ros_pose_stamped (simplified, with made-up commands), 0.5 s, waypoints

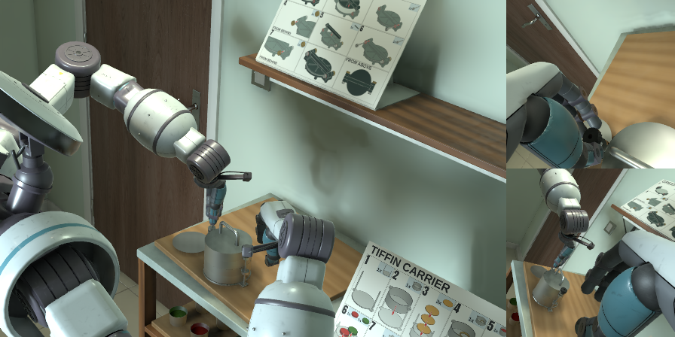R 495 -291 1224, 22 36 -91, 47 77 42, 33, tips 22 31 153, 34 84 154, 9 85 154. L 684 140 1018, -1 0 -100, -62 -79 0, 18, tips 21 -39 153, 34 -77 154, 9 -77 154. Base. Camera -379 -1217 2075, 58 66 -47, 77 -63 7
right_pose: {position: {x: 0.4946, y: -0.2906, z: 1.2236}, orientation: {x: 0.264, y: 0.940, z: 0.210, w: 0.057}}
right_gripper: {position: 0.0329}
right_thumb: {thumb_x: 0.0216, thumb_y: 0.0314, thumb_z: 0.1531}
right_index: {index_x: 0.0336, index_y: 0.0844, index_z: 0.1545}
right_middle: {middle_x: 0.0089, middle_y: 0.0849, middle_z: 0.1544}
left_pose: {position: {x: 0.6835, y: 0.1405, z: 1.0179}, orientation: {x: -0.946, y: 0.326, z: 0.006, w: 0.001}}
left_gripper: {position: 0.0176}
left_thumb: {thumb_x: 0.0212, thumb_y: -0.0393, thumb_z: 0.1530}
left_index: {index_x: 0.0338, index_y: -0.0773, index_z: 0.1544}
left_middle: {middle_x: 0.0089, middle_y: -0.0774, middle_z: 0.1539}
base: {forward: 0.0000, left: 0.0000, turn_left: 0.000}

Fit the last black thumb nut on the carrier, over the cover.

right_pose: {position: {x: 0.4943, y: -0.2906, z: 1.2238}, orientation: {x: 0.264, y: 0.940, z: 0.210, w: 0.057}}
right_gripper: {position: 0.0335}
right_thumb: {thumb_x: 0.0216, thumb_y: 0.0312, thumb_z: 0.1529}
right_index: {index_x: 0.0336, index_y: 0.0840, index_z: 0.1547}
right_middle: {middle_x: 0.0091, middle_y: 0.0850, middle_z: 0.1545}
left_pose: {position: {x: 0.6828, y: 0.1442, z: 1.0072}, orientation: {x: -0.944, y: 0.330, z: 0.002, w: -0.002}}
left_gripper: {position: 0.0028}
left_thumb: {thumb_x: 0.0222, thumb_y: -0.0492, thumb_z: 0.1497}
left_index: {index_x: 0.0327, index_y: -0.0712, index_z: 0.1526}
left_middle: {middle_x: 0.0085, middle_y: -0.0732, middle_z: 0.1522}
base: {forward: 0.0002, left: 0.0002, turn_left: 0.000}
